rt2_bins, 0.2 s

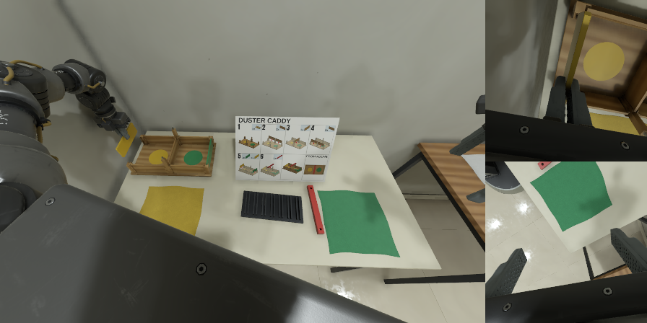R 461 -344 440, 0 0 -100, 100 -1 0, 110. L 458 707 163, 0 0 -100, 32 -95 0, 5. Head 20 55. Camera 119 26 754, 54 20 -82, 34 -94 0

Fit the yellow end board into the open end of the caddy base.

0 128 128 128 128 128 128 0 128 128 112 128 128 128 255 128 128
